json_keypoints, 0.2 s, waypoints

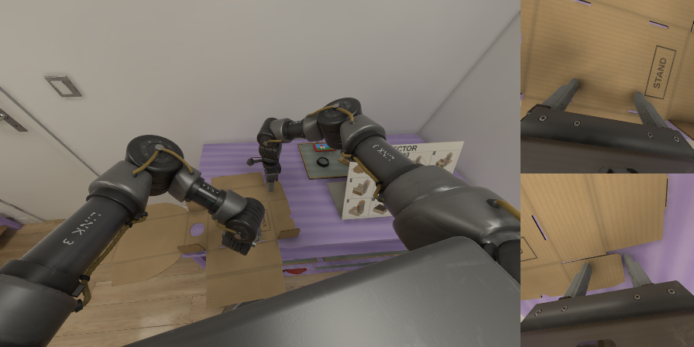R 586 -189 17, -7 0 -100, 99 -11 -7, 60. L 378 -19 18, 38 -4 -93, -11 -99 0, 99. Base. Head -15 50. Camera 123 -20 672, 62 -17 -76, -26 -97 0
{"right": {"points": [593.6, -189.0, 136.2, 546.0, -184.1, 19.2, 625.2, -193.0, 13.8]}, "left": {"points": [332.8, -13.4, 128.7, 371.2, -77.8, 17.7, 384.7, 40.7, 17.7]}, "base": [0.0, 0.0, 0.000], "head": [-0.261, 0.871]}

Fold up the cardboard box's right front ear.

{"right": {"points": [588.7, -188.7, 132.0, 541.0, -183.8, 15.0, 620.3, -192.8, 9.6]}, "left": {"points": [333.0, -12.3, 120.0, 370.7, -76.8, 8.7, 384.2, 41.9, 8.6]}, "base": [-0.1, 0.0, 0.000]}
